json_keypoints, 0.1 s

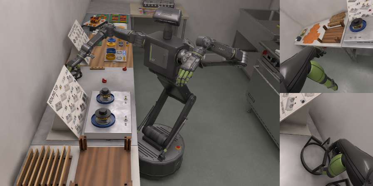R 506 -461 87, 22 0 -98, 98 1 22, 30, tips 15 15 124, 16 76 125, 6 44 67, -10 40 60, -21 39 54. L 333 373 354, 0 0 -100, -100 0 0, 96, tips 15 12 123, 21 -106 124, 4 -106 125, -13 -107 122, -28 -104 102. Base. Camera 1419 1012 1060, -63 -55 -55, -69 73 5
{"right": {"points": [479.4, -461.4, 204.4, 481.5, -461.2, 81.9, 530.0, -460.9, 92.8], "thumb": [14.9, 15.3, 124.2], "index": [15.5, 76.0, 125.5], "middle": [6.2, 43.8, 66.9], "ring": [-9.7, 39.9, 59.7], "little": [-21.0, 39.3, 54.0]}, "left": {"points": [333.2, 373.2, 473.6, 275.0, 373.2, 353.7, 391.0, 373.2, 353.5], "thumb": [15.0, 12.0, 123.1], "index": [21.1, -105.7, 124.2], "middle": [4.0, -106.2, 125.3], "ring": [-12.6, -106.9, 121.5], "little": [-28.2, -104.4, 102.2]}, "base": [0.0, 0.0, 0.000]}

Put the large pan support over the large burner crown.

{"right": {"points": [476.2, -458.2, 231.7, 487.1, -457.9, 111.0, 520.4, -457.7, 118.9], "thumb": [17.0, 43.4, 118.1], "index": [18.4, 48.4, 118.1], "middle": [6.2, 43.8, 64.6], "ring": [-9.7, 41.0, 57.4], "little": [-20.8, 39.6, 52.5]}, "left": {"points": [332.9, 373.1, 473.7, 274.8, 373.1, 353.7, 390.8, 373.1, 353.7]}, "base": [0.1, 0.2, 0.000]}
